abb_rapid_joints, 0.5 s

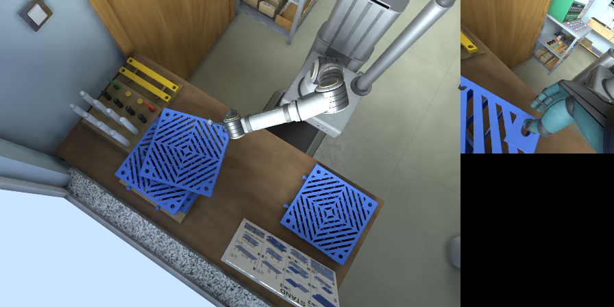R joints -25 42 -63 96 11 71 138, 407 -232 139, 28 -23 -93, -95 -18 -24, 23, tips 12 20 104, 18 55 105, 3 57 105. Torso joints 504. Base. Camera 714 -8 1264, -18 -12 -98, -54 84 -1
MoveAbsJ [-24.6,42.1,-63.1,95.8,11.5,71.2,138.2], vmax, fine, tool0;
g_MoveTo 23.3;
Set_thumb [12.3,20.2,104.2];
Set_index [17.6,54.8,104.7];
Set_middle [2.9,57.3,105.4];
Set_torso [504.1];
Set_base [0.0,0.0,0.0];

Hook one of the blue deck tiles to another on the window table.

MoveAbsJ [8.7,27.8,-46.6,105.2,38.6,50.0,94.7], vmax, fine, tool0;
g_MoveTo 44.7;
Set_thumb [12.4,11.4,104.1];
Set_index [17.6,68.2,105.5];
Set_middle [2.9,66.9,105.4];
Set_base [0.1,0.0,0.0];
